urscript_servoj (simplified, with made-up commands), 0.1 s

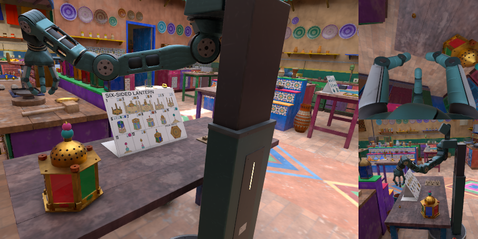R joints -53 70 56 -36 -104 -131, 491 434 309, -1 1 -100, -98 21 1, 38, tips 0 -27 153, 24 14 153, -24 14 152. Torso joints 640. Base. Camera -455 604 466, 70 -66 -29, -67 -74 6
servoj([-0.9173, 1.2288, 0.9816, -0.6319, -1.8162, -2.2930])
rq_move(189)
set_thumb([0.000, -0.027, 0.153])
set_index([0.024, 0.014, 0.153])
set_middle([-0.024, 0.014, 0.152])
set_torso([0.640])
set_base([0.000, 0.000, 0.0000])

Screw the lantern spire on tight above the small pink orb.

servoj([-0.9158, 1.2277, 0.9819, -0.6308, -1.8153, -2.2935])
set_thumb([0.000, -0.028, 0.153])
set_index([0.023, 0.013, 0.153])
set_base([0.000, 0.000, 0.0002])
